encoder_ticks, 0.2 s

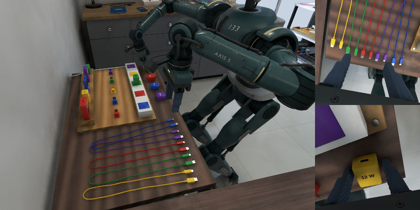R joints 103 60 -124 97 104 -78 -140, 406 -339 8, -25 4 -97, -14 -99 0, 50. L joints 106 61 -86 99 98 -103 -142, 463 323 233, 10 0 -100, 0 -100 0, 56. Torso joints 286. Base. Camera 633 794 614, -20 -76 -62, -97 25 0
3219,2726,639,3153,3234,1164,452,50,3259,2743,1073,3171,3158,878,438,56,286,0,0,2048

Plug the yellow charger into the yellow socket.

3216,2727,639,3155,3232,1168,453,50,3259,2743,1073,3171,3158,878,438,56,286,0,0,2048
